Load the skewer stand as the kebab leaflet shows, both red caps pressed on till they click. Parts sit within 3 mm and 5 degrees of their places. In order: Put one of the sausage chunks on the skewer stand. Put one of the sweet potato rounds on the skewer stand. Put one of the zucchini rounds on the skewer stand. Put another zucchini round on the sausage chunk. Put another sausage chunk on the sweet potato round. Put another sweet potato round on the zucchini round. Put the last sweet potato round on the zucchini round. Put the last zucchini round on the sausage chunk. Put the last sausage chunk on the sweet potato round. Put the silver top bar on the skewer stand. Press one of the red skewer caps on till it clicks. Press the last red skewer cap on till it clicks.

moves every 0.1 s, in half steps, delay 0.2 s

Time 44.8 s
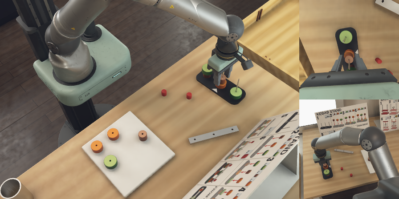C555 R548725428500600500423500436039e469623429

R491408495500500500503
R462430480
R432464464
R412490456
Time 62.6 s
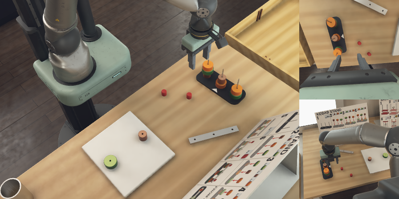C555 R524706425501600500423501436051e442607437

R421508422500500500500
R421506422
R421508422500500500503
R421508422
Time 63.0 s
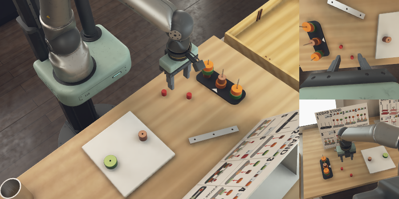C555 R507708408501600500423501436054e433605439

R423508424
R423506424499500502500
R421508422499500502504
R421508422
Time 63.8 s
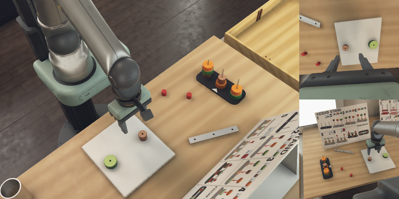C555 R472711373500600500423500436061e425605432

R439552442499500502500
R461564462
R485562483
R497538495
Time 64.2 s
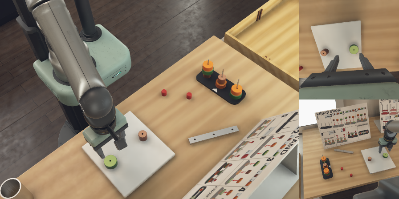C555 R458720359500600500423500436064e423609422

R500512500
hold
hold
R501516498
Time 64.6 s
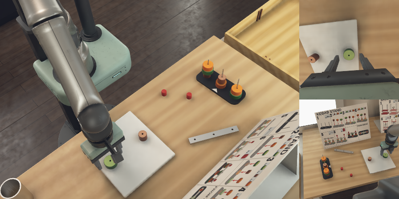C555 R457726357500600500423500436064e424610419

R501530498
R501526498
R500512500500500500470
R500506500
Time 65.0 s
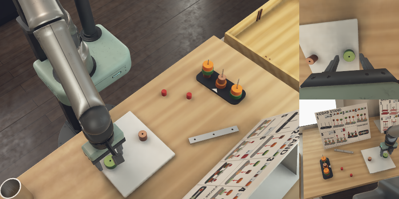C555 R457730357500600500423500436064e425611416

R500504500
hold
hold
R502474501
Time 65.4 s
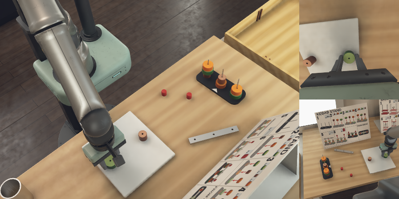C555 R457731357500600500424500436037e425611415

R506446505
R524430519
R544430532
R562444547
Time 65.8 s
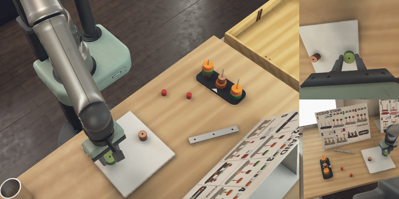C555 R460722359500600500423500436037e424609422

R575464557
R580474561
R580474561
R580472561
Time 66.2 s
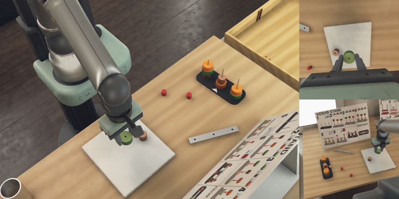C555 R475712371500600500423500436037e427606431

R580474561
R580474561
R580474561
R580476561
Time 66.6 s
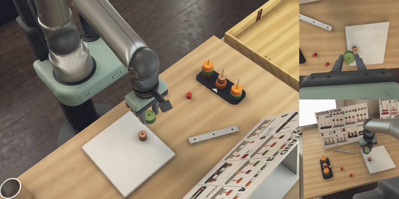C555 R492706384500600500423500436037e430605435

R580478561
R580480561e524508489
R580484561
R581486562
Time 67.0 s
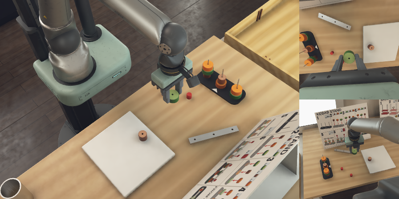C555 R510701398500600500424500436037e436606434

R583490563
R581492562
R581494562
R583494563
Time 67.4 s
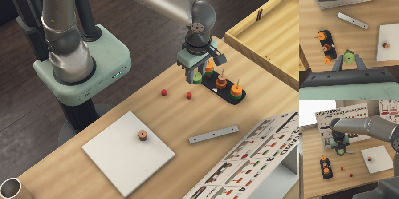C555 R528698412500600500423500436037e445610432

R580496561
R569496552
R553496539
R529498521
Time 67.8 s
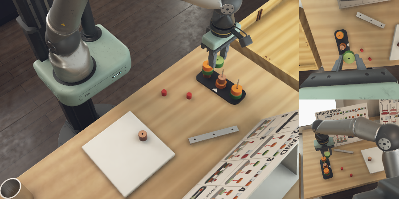C555 R545697425499600500423500436037e458615431

R508500506
hold
hold
R500528500
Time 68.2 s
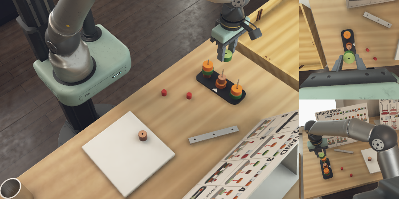C555 R548697428500600500423500436037e461617431

R500556500
R500566500
R498560499
R500554500
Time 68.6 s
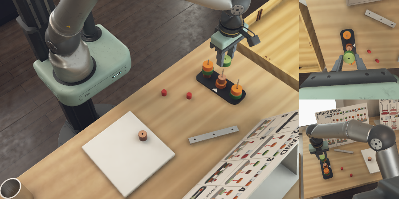C555 R548707428500600500424500436037e463618430

R500550500e514514486
R500544500
R500542500
R500524500
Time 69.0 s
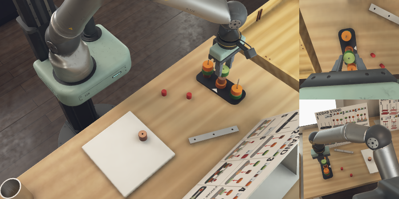C555 R548718428500600500423500436037e466621428

R500508500
hold
R500500500
R500500500500500500515
hold
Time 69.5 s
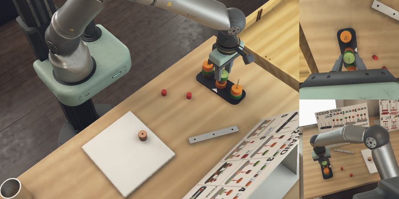C555 R548721428500600500423500436037e467622427

hold
hold
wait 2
R500472500
R497442498
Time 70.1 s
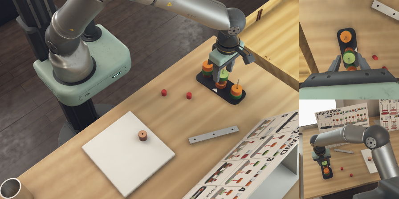C555 R548721428500600500423500436052e467622427

R483428489
R466430475
R443458460
R425490446
